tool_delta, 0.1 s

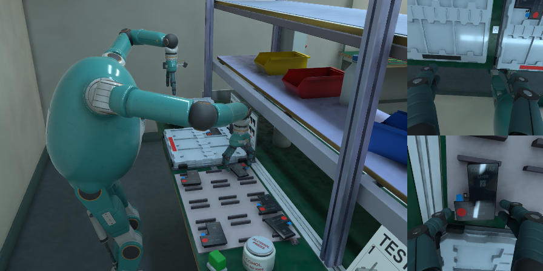R 153 685 1255, -1 100 -1, -92 -1 -40, 87, tips 0 -53 145, 12 52 147, -12 51 147. L -156 498 1720, 0 100 1, 23 1 -97, 126, tips 0 76 146, 12 -74 147, -12 -74 147. Base. Camera 709, 1 40 91, 100 -1 0

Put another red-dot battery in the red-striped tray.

R500500504500500500501t500500500i500500500m500501500 Lt500500500i500500500m500501500 B500500500
